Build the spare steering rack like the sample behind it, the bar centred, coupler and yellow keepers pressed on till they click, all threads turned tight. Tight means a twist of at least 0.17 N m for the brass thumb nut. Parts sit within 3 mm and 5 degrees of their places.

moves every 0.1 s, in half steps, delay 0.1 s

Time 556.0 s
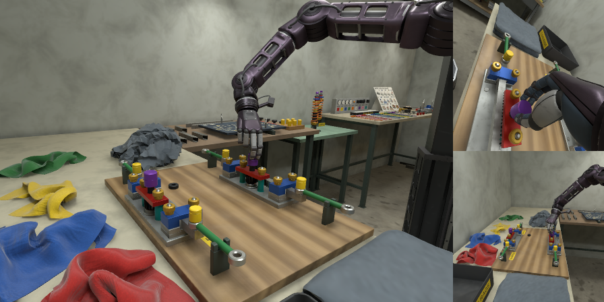C515 R520552429501600500510500400021t514520605i521553606m505554605r492535549l482534545e563463459

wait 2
Rt501512497i499495498m500495498
Rt502520494i498491497m500491496
R503502499500506500500t503528490i497487495m499487494r500500499
R503502499500512500500t503528489i497486495m499486493r500501498l500500499
R503502499500516500500
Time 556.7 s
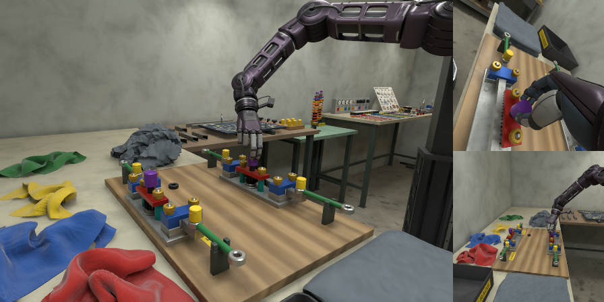C515 R520552429501600500509500400020t514521605i521553606m505554605r492535549l482534545e562463459

R502502497500516500500m501486494
R502502497503518499500t503527490m501486494l500501499
R502502497503518499500
R503502499500518500500
R503502499500516500500
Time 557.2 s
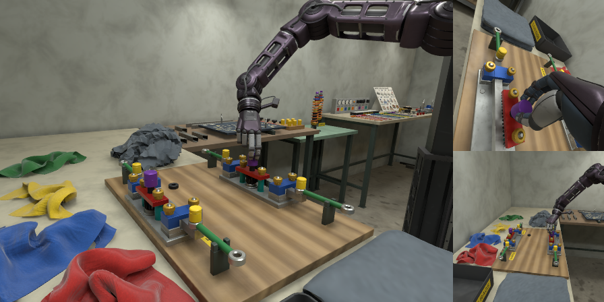C515 R520552429501600500495500400019t513521604i521553605m505554605r492536548l481535543e564462461

hold
hold
R503502499500502500500
hold
hold
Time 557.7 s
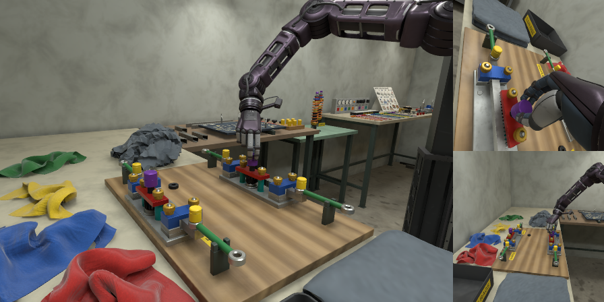C515 R520552429501600500488500401019t513521604i521553605m505554605r492536548l481535543e565461462

Rt502515496i499493498m500492497
R502502497t499500500i500499500m500499500
Rt500498500i500502500m500502500
Rt500496500i500504500m500504500
R503502499t500494500i500510500m500508500r500500501l500500501
Ri499510500m500508500r500499504l501498503
Rt500498500i499506500m500504500r500499503l500499503
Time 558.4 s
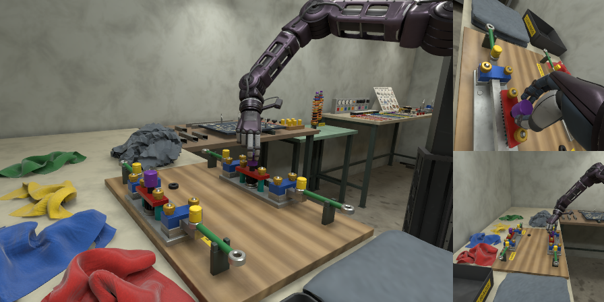C515 R520553429501600500487500401029t513517605i521558606m505559605r492536548l481535543e565461462

Rt500501500i499501500r500497504l501498504
R503486495r500498503l500499503
R504464493502502501500r500499503l501499503
R516458474507516500500
R538474439517538496500
